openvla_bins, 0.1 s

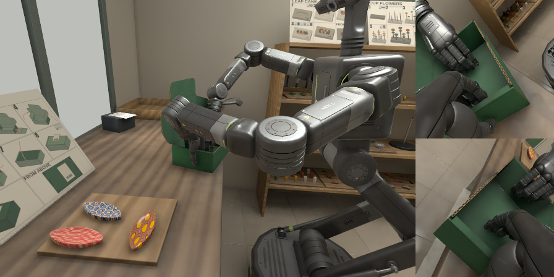R 22 21 983, -6 89 45, -21 42 -88, 95, tips 15 -8 124, 20 100 126, 4 104 124, -13 102 122, -28 100 105. L -40 75 795, -3 93 36, -34 33 -88, 19, tips 15 -32 123, 21 -66 125, 4 -67 125, -13 -67 121, -28 -63 109. Base. Camera 1167, 4 -93 -35

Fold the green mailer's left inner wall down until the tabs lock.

128 128 129 128 128 128 213 128 128 128 128 128 128 127 126 129 128 128 128 128 128 128 128 128 126 136 129 126 8 128 127 128 128 129 128 129 129 128 128 128 128 128 128 128 128 128 128
